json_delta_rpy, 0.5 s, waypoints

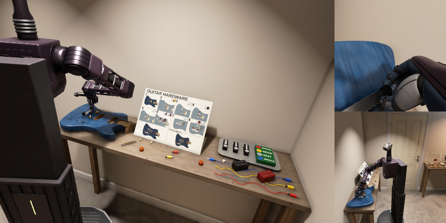R 473 -36 86, 0 0 -100, 97 22 0, 13, tips 10 26 105, 19 52 105, 5 51 106, -9 36 47, -18 35 43. Base. Camera -690 -499 657, 90 -4 -44, -1 -100 7

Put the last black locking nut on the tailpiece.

{"arm": {"position": {"x": -0.4, "y": 1.7, "z": -0.3}, "rotation": {"roll": -0.1, "pitch": -0.1, "yaw": -28.5}, "grip": 0.01, "thumb": {"thumb_x": 5.4, "thumb_y": 11.4, "thumb_z": -3.3}, "index": {"index_x": -0.9, "index_y": -5.5, "index_z": -1.7}, "middle": {"middle_x": -0.1, "middle_y": -6.1, "middle_z": -2.8}, "ring": {"ring_x": 0.6, "ring_y": -1.4, "ring_z": 0.5}, "little": {"little_x": 0.3, "little_y": 0.0, "little_z": -0.1}}, "base": {"forward": -0.2, "left": 0.2, "turn_left": 0.0}}
